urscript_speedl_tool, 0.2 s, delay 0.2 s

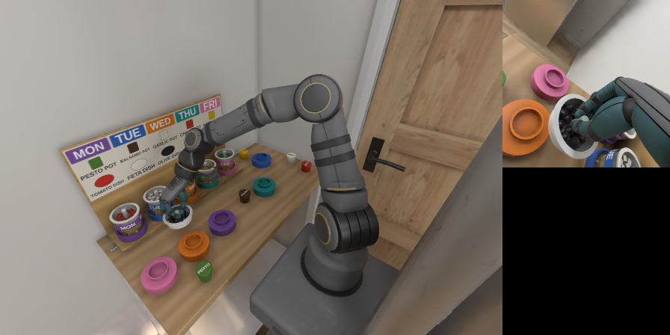R -216 477 452, 0 100 -1, -79 -1 -61, 4, tips 13 30 104, 18 45 105, 3 48 106. Base. Camera 1486, -1 58 82, 100 2 0

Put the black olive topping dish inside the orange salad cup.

speedl(in_tool([-0.214, -0.075, -0.025, -0.04, 0.03, 0.28]), a=5)
rq_move(255)
set_thumb([0.000, 0.000, 0.000])
set_index([0.000, 0.000, 0.000])
set_middle([0.000, 0.000, 0.000])
set_base([0.000, 0.000, 0.00])
